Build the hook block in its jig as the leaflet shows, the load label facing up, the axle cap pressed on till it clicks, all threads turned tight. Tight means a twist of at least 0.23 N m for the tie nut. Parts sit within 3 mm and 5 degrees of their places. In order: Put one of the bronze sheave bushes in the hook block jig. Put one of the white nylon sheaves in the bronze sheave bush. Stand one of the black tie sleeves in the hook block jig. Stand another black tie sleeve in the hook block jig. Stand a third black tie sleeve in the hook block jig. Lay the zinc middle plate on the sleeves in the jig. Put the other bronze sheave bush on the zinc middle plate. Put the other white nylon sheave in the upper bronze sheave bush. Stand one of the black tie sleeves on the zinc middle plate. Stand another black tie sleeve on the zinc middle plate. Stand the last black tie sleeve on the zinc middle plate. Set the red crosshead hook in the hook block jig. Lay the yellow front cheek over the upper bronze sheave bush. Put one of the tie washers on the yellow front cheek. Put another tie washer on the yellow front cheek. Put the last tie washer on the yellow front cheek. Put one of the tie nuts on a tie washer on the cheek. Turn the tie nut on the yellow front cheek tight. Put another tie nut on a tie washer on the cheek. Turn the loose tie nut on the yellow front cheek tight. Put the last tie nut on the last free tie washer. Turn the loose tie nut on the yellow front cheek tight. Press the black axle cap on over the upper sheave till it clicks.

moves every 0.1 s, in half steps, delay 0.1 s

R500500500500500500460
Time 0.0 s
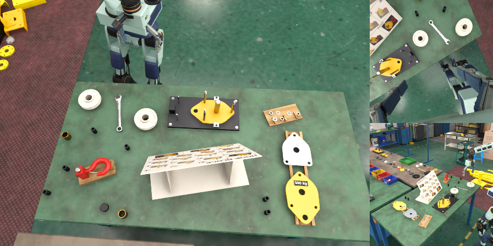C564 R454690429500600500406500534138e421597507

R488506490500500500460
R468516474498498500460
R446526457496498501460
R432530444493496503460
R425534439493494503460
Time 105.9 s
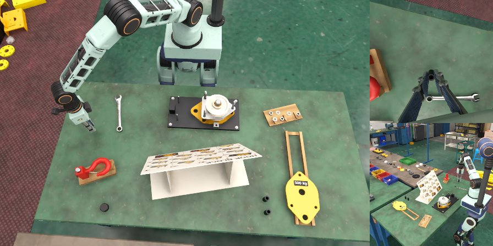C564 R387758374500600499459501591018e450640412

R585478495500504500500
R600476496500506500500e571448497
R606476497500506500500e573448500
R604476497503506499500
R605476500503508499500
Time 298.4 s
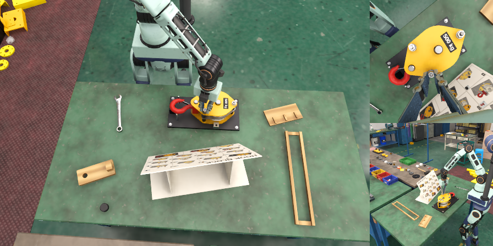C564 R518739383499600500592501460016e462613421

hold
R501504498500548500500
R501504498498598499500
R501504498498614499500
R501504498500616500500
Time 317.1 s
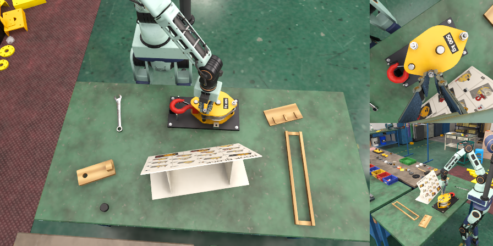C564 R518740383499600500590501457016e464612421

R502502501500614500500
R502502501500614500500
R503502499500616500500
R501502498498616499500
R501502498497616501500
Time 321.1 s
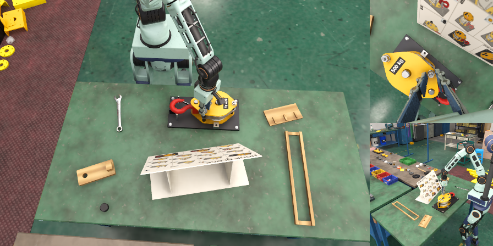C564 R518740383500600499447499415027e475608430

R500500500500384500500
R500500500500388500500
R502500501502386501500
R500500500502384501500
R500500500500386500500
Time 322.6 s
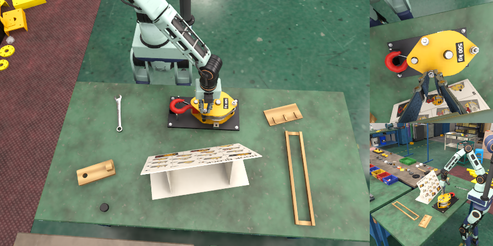C564 R518740383499600499600501502016e460614418

R500500500501526498500
R500500500501572498500
R500500500500604500500
R500500500500612500500
R500500500500614500500
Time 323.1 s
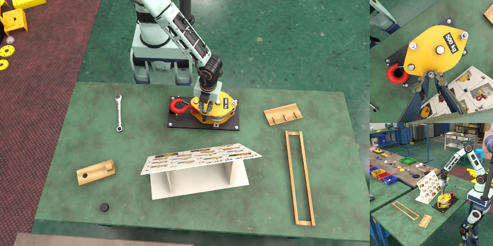C564 R518740383499600500590501456016e464612421

R500500500498614499500
R500500500498614499500
R501500498500614500500
R501500498499616502500
R501500498497614501500
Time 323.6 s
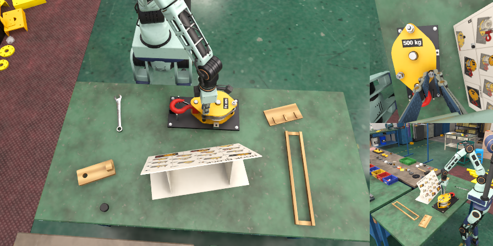C564 R518740383500600500502500400016e472609427

R501500498497614501500
R501500498498614499500
R499500497498616499500
R499500497497614501500
R499500497497612501500
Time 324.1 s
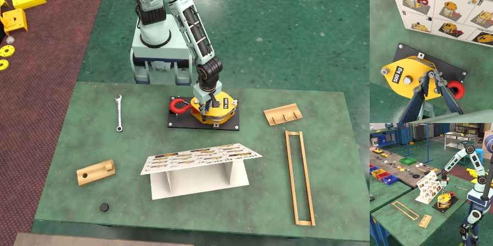C564 R518740383500600500408500462016e481607433

R499500497497614501500
R499500497497616501500
R499500497499614502500
R497500496499616502500
R497502496497616501500
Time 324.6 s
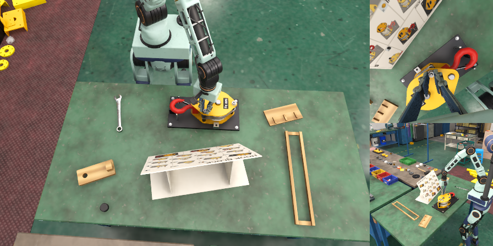C564 R518740383500600500416500554016e486607436

R497502496499616502500e519502511
R496502498499614502500
R496502498499616502500
R496502498499616502500
R496502498499590502500
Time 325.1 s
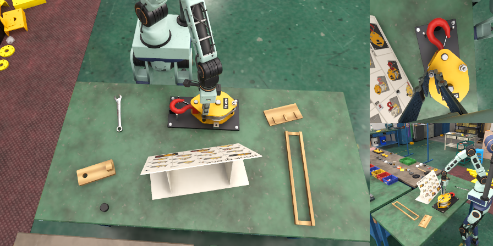C564 R518740383500600500520500598016e493608440

R496502498499546502500
hold
hold
R496502498499506502510
hold
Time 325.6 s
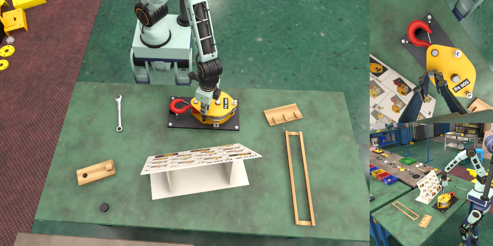C564 R518740383500600500547500588016e494608441

hold
hold
R499500502500494500500
R500500500500460500500
R500500500500426500500
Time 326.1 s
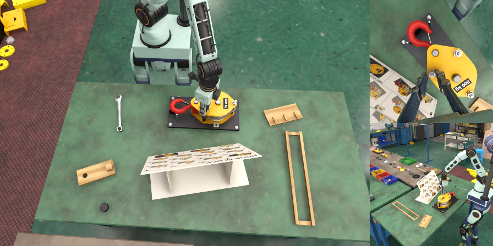C564 R518741383499600499544501590027e494608441

R502500501500412500500
R502500501502408501500
R500500500502408501500
R500500500500414500482
R500498500500448500500
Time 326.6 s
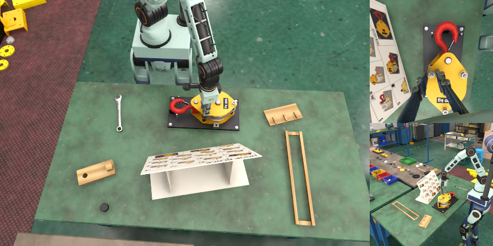C564 R518741383499600499470500595026e490608438

R500500500500482500500
hold
hold
hold
R500502500500506500500
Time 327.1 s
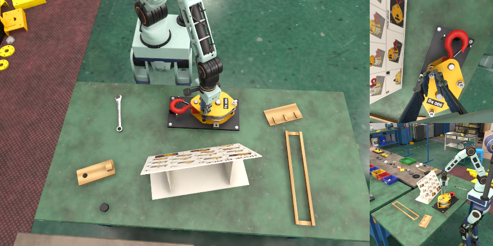C564 R518740383499600499448500585017e488607438

R500502500500528500500
R500502500501548498500
R500502500500538500500
R501502498500518500500
R501502498500508500500
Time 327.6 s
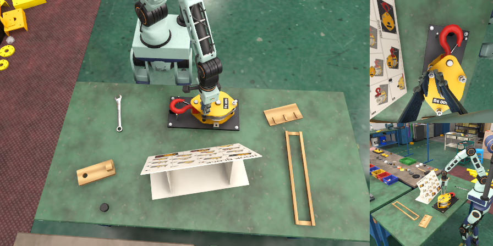C564 R518740383499600499466500594017e489607438

hold
R501502498500504500510
R501502498500504500509
hold
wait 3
R500500500
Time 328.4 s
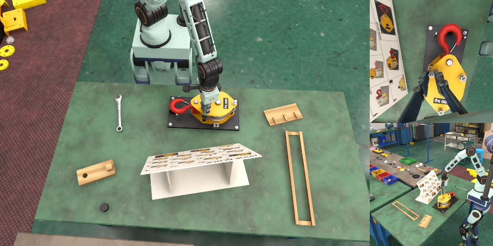C564 R518741383499600499468500595027e490608438

hold
R498494499
R492474498
R480452495499498502500
R447456486499492502500
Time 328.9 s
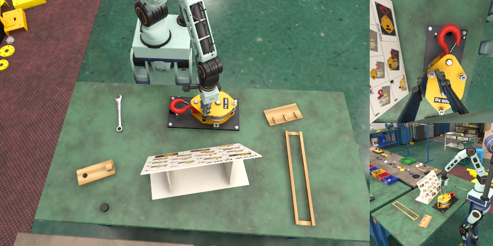C564 R517737383499600499469500595027e487605441

R416474475498490504530
R399494470499488506500
R399504469499486506500
R401510470497484505500
R397510469497482507500
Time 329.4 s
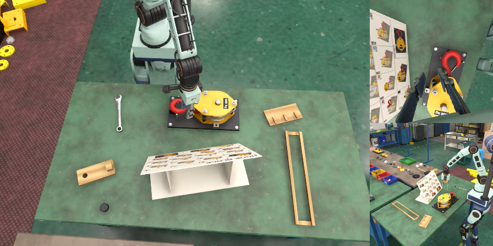C564 R496732377496600498460500591045e480603441

R398510467496482509500
R399512465496482509500
R404514460497480507500
R406512455495480506500
R408512447494480508500
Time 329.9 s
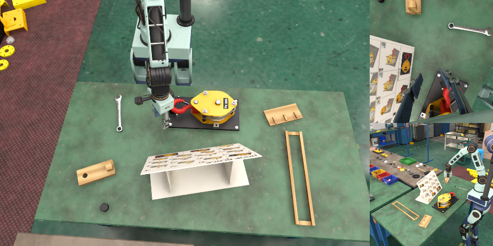C564 R468735368490599493444500583057e473605436

R410512442494480508500
R417514433492478507500
R423514430492478507500
R428512423492480507500
R431512418492480507500
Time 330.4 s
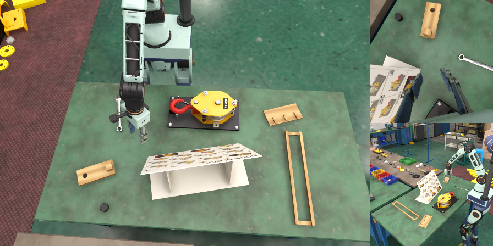C564 R443739352486598486428500570057e465610425

R439512413490478506500
R444512409490478506500
R448512404491480505500
R454512402491482505500
R458512402491482505500
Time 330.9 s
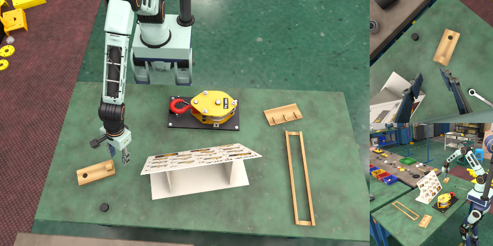C564 R426743328485596477416500554057e454621412

R458512402491482505500
R456514401492484503500
R458520402492486503500
R462534409492488503500
R469546421493490501500
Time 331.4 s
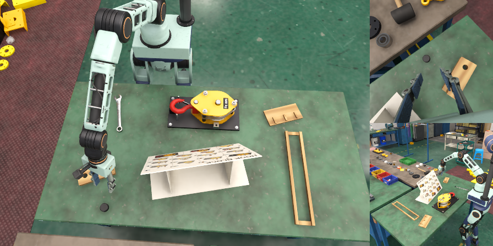C564 R412748299485594469408499539057e442645396

R482552449494492499500
R494548480
R503528495
R503508499497500501500
hold
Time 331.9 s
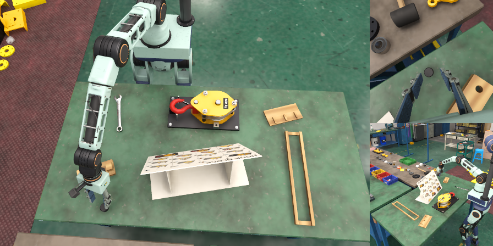C564 R408758290487593465406500535057e439656392

hold
hold
hold
R504512491
R508524484
R509534486
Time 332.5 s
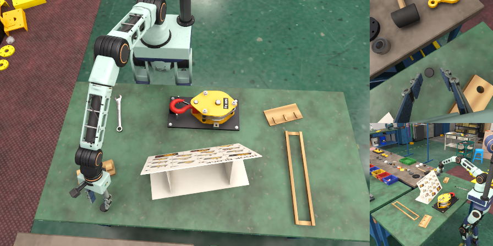C564 R409759290487593465406500535057e439658392

R507536490
R503530493
R502522496
R500510500
R499504502
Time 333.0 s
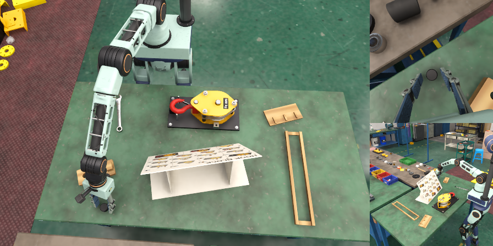C564 R410768287487593465406500535057e440666389

hold
R500500500500500500469
hold
hold
hold
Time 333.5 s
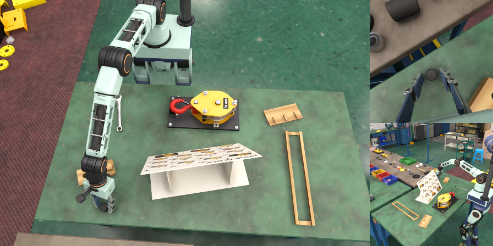C564 R410768287487593465406500535038e440666389

hold
hold
R500496500500500500492
R500484500
R500470500
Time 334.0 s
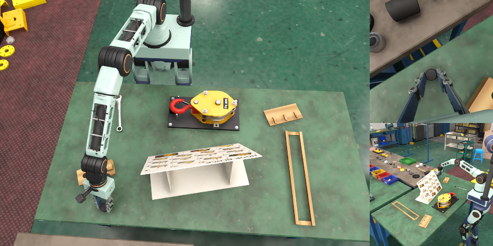C564 R410767287487593465406500535033e440665389

R500466500
R500470500
R500482500
hold
hold
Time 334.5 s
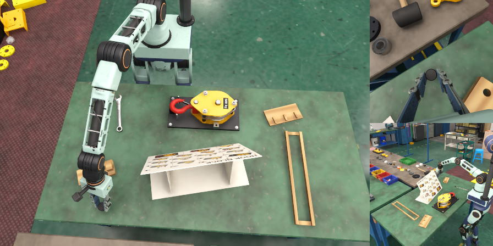C564 R410760287487593465406500535033e440661390

hold
R500472500500498500500
R500440500
R500412500500496500500
R500400500500494500500
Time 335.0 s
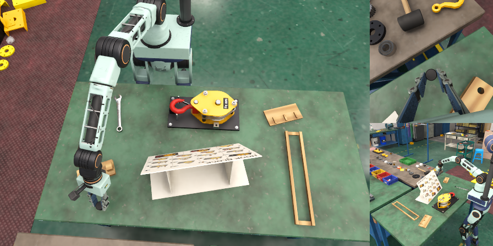C564 R410749287487593464406500533033e440654393

R498394499500494500500
R500394500500494500500
R502396501502492501500
R503396504502492501500
R508396506500492500500
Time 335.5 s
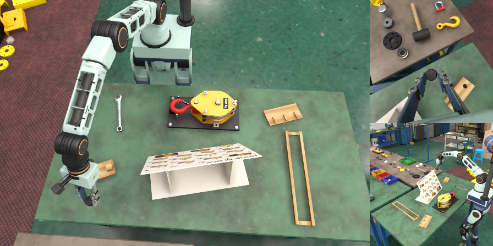C564 R411722288489593464404499527033e440645397

R515396511501492498500
R524400520500492500500
R533410529500492500500
R550426544500490500500
R562448556503490499500
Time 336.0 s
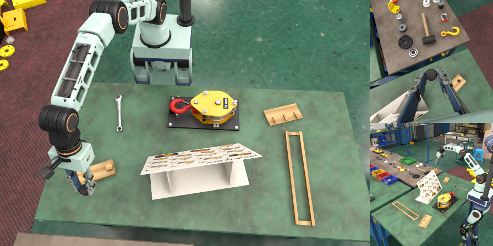C564 R417696293492592462402500520033e442633404

R571478565503490499500
R577504570501490498500e523430568
R581518572500490500500e523440568
R578522573502490501500
R577524570503490499500
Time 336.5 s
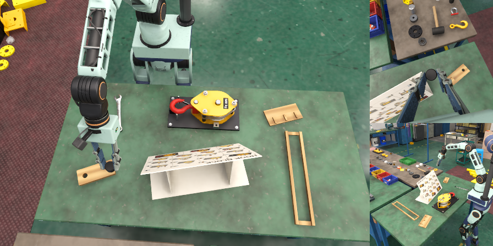C564 R437693311495592461401499510033e449613422

R577526570503490499500
R575524571503488499500
R578524573503488499500
R577524570503490499500
R577524570502490501500
